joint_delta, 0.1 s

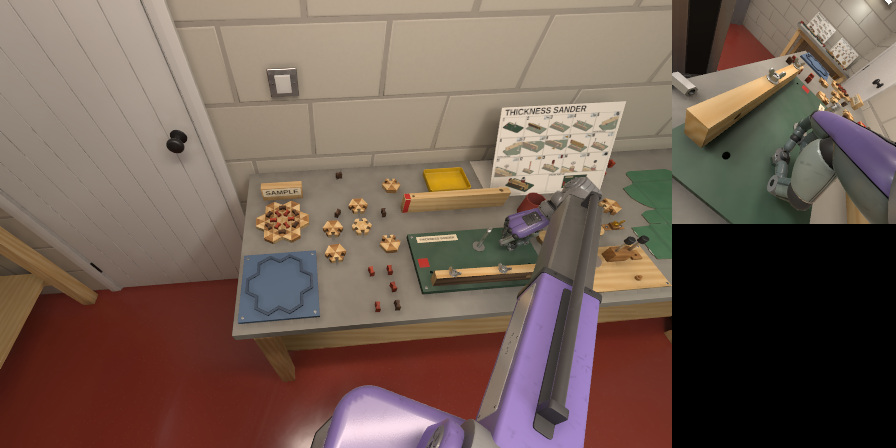R joints 18 80 281 25 -108 -136, 699 -137 31, 1 0 -100, -50 86 0, 1, tips 18 32 104, 18 63 104, 7 33 75, -8 29 68, -17 31 60. Torso joints 699. Base. Camera 26 195 831, 57 20 -80, 33 -94 0

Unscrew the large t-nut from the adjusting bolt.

R495498505484486470499t500502498i501495498m500500497r500500497l500500499 B500500500
